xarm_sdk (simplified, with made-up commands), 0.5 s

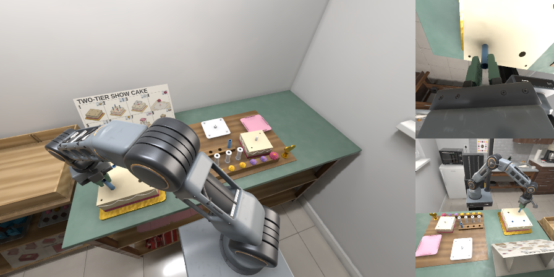R 388 407 160, 0 0 -100, 37 -93 0, 15. Base. Camera 14 141 683, 63 -21 -75, -32 -95 0
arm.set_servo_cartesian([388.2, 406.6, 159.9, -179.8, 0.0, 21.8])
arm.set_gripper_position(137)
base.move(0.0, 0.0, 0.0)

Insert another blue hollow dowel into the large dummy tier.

arm.set_servo_cartesian([389.0, 406.5, 107.3, -179.8, 0.0, 21.8])
arm.set_gripper_position(90)
